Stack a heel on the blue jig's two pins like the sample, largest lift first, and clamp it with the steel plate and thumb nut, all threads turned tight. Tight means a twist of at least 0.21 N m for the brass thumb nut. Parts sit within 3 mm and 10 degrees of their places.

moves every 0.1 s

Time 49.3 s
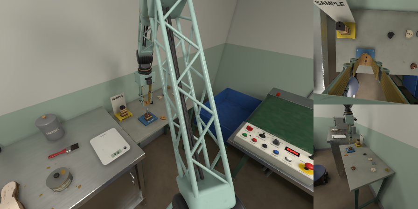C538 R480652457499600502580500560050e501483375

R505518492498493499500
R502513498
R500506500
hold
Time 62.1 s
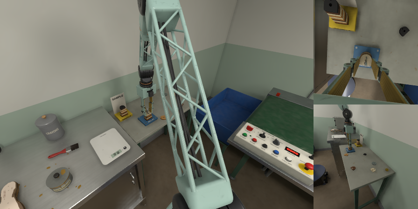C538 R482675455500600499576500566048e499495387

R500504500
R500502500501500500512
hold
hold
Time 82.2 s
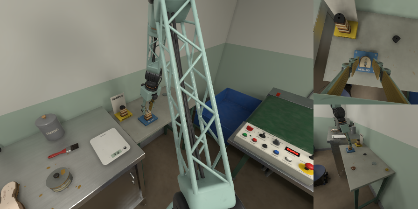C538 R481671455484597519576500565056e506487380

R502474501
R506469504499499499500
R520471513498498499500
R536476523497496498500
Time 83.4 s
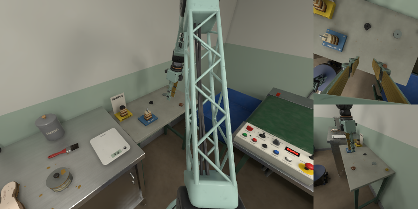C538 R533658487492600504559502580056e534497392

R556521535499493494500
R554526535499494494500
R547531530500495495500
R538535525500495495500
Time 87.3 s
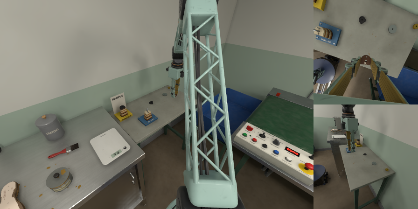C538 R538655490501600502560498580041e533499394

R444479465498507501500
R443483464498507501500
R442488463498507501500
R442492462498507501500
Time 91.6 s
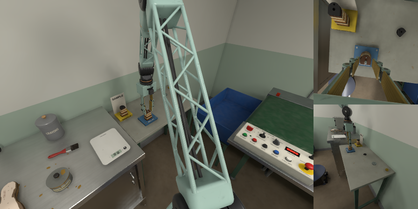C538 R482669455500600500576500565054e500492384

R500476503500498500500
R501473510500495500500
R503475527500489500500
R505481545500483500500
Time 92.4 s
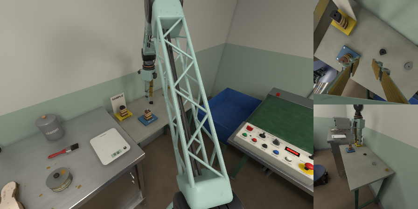C538 R486657488500600498534502594054e504502394

R507519566502470500500
R507526562503472500500
R505535548503477501500
R503539533503483501500
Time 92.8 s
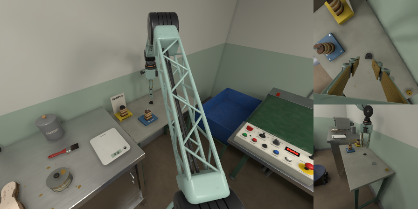C538 R488668510500600497499503600054e505524409

R502541517504491500500
R501536506
R501525501
R501516501502500500500
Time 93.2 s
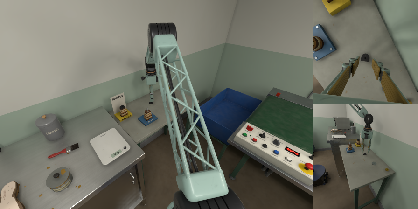C538 R489681513500600499494501600054e504533414

R500508500
hold
R500500500
hold
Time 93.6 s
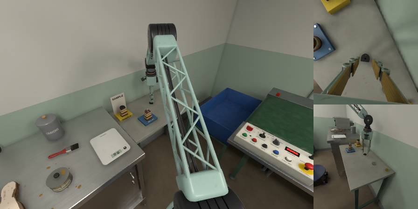C538 R488682513500600500493500600054e504534415

R500501500
R500505500
R500510499
R499515499
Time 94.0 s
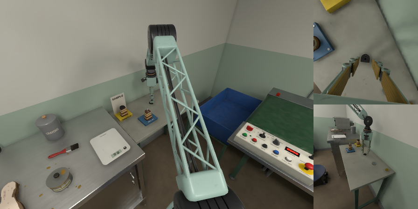C538 R489684513500600500493500600054e504535415

R499517499
R499515500
R500510500
hold
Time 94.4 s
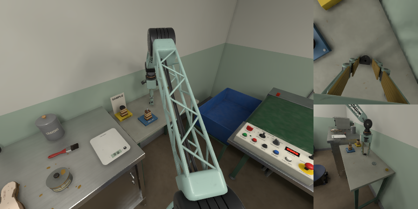C538 R488690513500600500493500600054e504538417

hold
hold
R500500500500500500478
hold
hold
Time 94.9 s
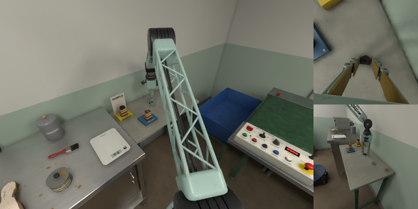C538 R488690513500600500493500600042e504538417

hold
hold
hold
hold
R500500500500500500492
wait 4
R500494500
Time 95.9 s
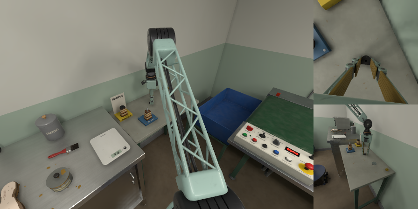C538 R488690513500600500493500600038e504538417

R500485499500501500500
R500470497500505500500
R500457493500510500500
R499447484499515500500
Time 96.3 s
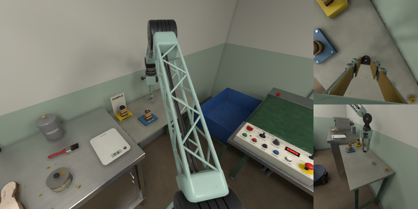C538 R488679511500600501501499600038e504530413

R497443474499519500500
R495447462499523500500
R495454452498525500500
R494464445497525500500
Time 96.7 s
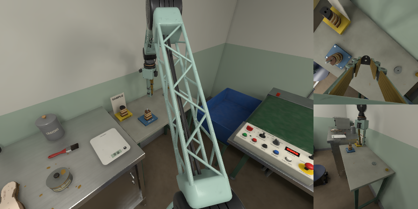C538 R486656495500600503535498594038e504508399

R493471440497525500500
R493480436497525500500
R494488435497524500500
R494499439497521500500
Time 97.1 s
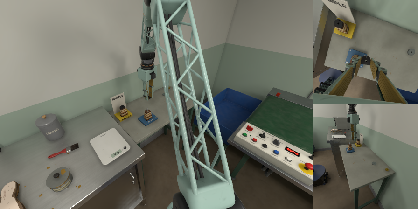C538 R483649469500600503565498576038e503489381

R494507446496516500500
R496516462496512500500
R497521477497508500500
R498520489
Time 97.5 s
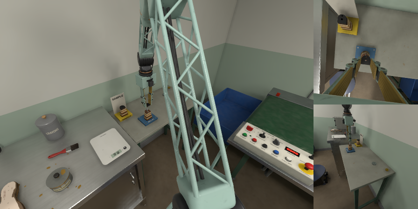C538 R482655455500600501576500565038e502484376

R499514496
R500506499
hold
hold
hold
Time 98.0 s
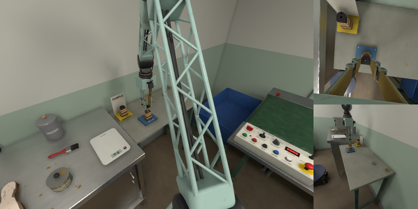C538 R482657455500600500576500565038e501486378

R500501500
R501503501500501500500
R501505501
R500505501
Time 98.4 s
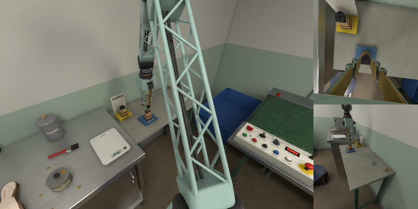C538 R482659455500600500576500565038e501486378

R500505500
R500504500
R500506500
R500500500
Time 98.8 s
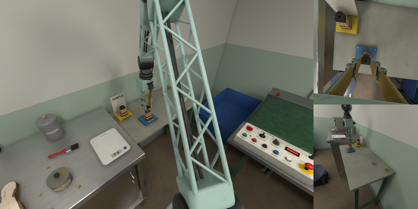C538 R482659455500600500576500565038e501487379

hold
hold
hold
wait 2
R500497500
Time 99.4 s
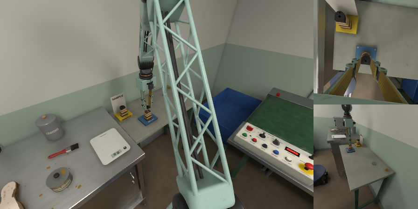C538 R482659455500600500576500565038e501487379

R500494500
R500494500
hold
hold
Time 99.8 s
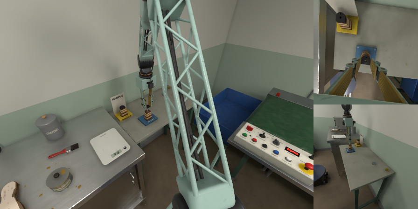C538 R482657455500600500576500565038e501486378

hold
R500502500
R500504499500499500500
R500505499
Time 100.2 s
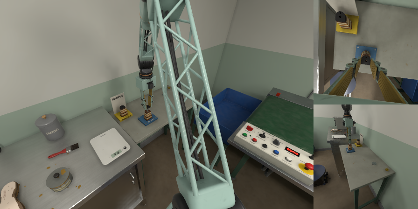C538 R482659455500600500576500565038e501486378

R500505500
R500505500
R500505500
R500504500
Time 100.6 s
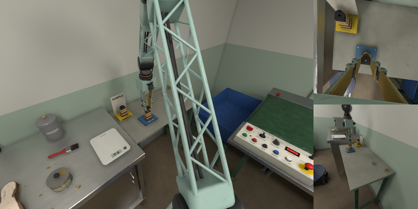C538 R482661455500600500576500565038e501487379

R500504500
hold
hold
hold
R500504500
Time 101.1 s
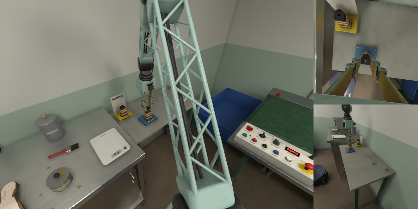C538 R482661455500600500576500565038e501488380

R500508500
R500512500
R500513500
R500512500
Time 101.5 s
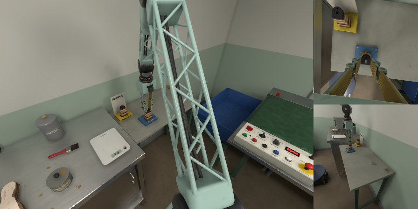C538 R482665455500600500576500565038e500490382

R500508500
R500503500
R500501500500500500513
hold
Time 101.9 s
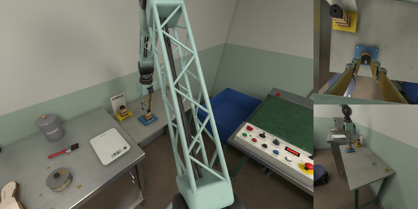C538 R482668455500600500576500565038e500491383

hold
hold
hold
hold
R500494500
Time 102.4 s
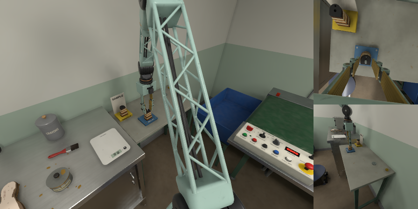C538 R482668455500600500576500565051e500491383

R500487501500500500514
R502478506
R506474515
R513476531501500501500
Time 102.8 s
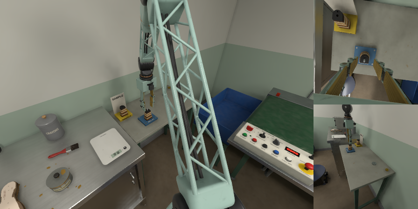C538 R483660458500600500576500565065e501488380

R519481546
R524488556501500502500
R524494560502500502500
R526498561
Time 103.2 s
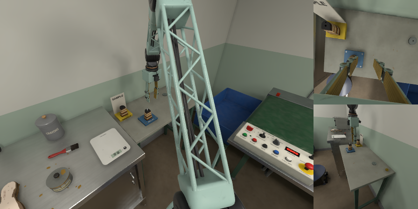C538 R491654478498600501576501565065e508494388

R525501562504501501500
R525505562504500502500
R526507562505500502500
R526510562
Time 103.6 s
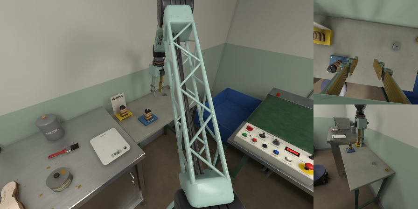C538 R502655502495600503576502565065e515508400

R525512560505501501500
R524515560505501502500
R525519560505500502500
R524523558505500502500
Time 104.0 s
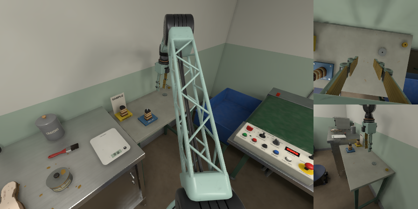C538 R512660526493600505576502565065e522528414

R522527554
R520530547505501501500
R516535540505500501500
R511535527
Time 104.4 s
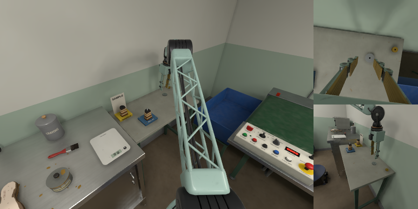C538 R520671545491599507576502565065e528555425

R506532516
R502524507
R500515503503501500500
R500507501
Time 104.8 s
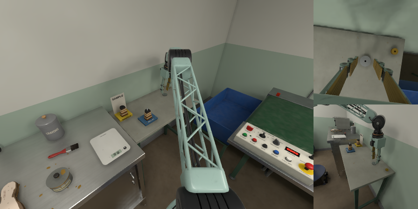C538 R522681549491599509576501565065e529564428

hold
hold
R500501500
hold
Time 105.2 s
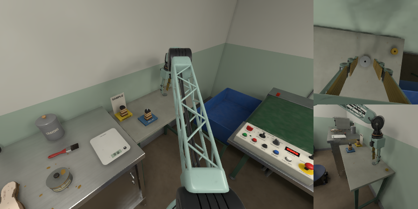C538 R522681549491599511576500565065e529563427

hold
R500505500
R500510500
R499516500
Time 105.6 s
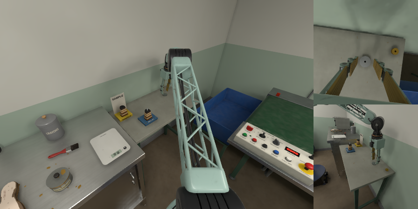C538 R522683549491599511576500565065e529564428

R499517500
R500514500
R501510500
R500504500
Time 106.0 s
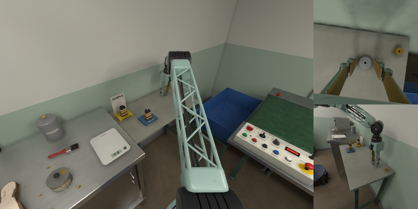C538 R522689549491599511576500565065e529567429

hold
hold
R500500500500500500477
hold
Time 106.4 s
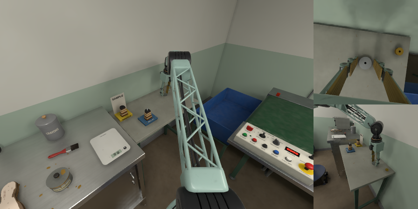C538 R522689549491599511576500565063e529567429

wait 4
R500500500500500500492
hold
hold
R500494500
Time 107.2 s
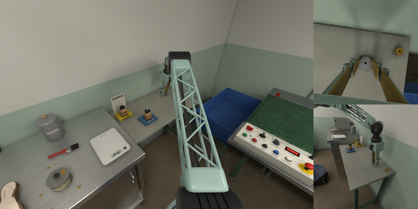C538 R522689549491599511576500565050e529567429

R500485500
R499468497
R497455492
R492448482
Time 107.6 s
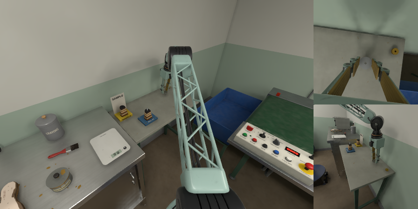C538 R521679548491599511576500565050e529558426

R488449473
R484454464
R483458458
R480465451
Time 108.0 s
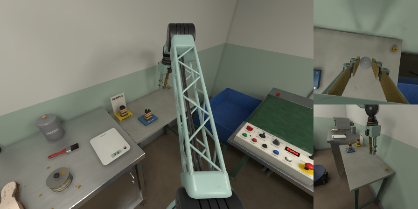C538 R515660535491599513576498565050e525530415

R477469446
R475473442
R474478440
R474483439
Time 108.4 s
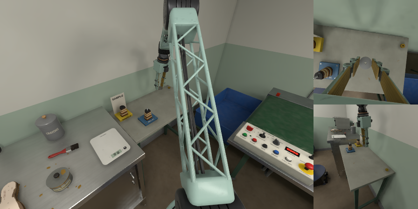C538 R505649512491599514576498565050e519506399

R473487438
R474491438
R473495437
R473499438
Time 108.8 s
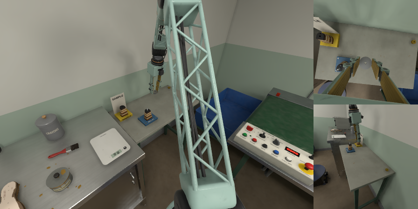C538 R496645490491599513576498565050e514489383

R473503438
R474508441
R477514447
R482519460
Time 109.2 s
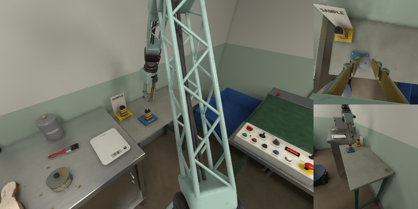C538 R484647463491599513576498565050e507479372

R489524475
R494524488
R498519496
R500509500
